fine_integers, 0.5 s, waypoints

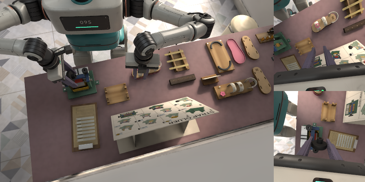R 360 -76 169, 1 23 -97, 99 13 4, 54. L 369 225 183, 1 -1 -100, 10 100 -1, 32. Base. Camera 727 152 999, -33 6 -94, 8 100 4
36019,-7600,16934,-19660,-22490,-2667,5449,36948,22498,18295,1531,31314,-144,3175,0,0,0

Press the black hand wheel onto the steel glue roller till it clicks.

35190,-18569,11934,-20006,-24184,-239,4449,36948,22498,18295,1551,31306,-89,3175,-11,7,1
